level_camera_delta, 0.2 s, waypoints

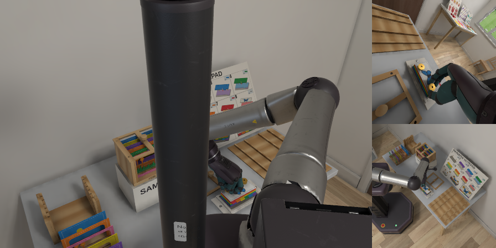R 130 757 716, 0 100 1, 92 0 -39, 15, tips 14 30 124, 24 60 125, 6 60 125, -10 43 56, -22 42 51. Base. Camera 811, -1 57 82, 100 1 0

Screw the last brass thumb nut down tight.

R499500500499565501486t502511497i499495499m500498499r500500500l500500500
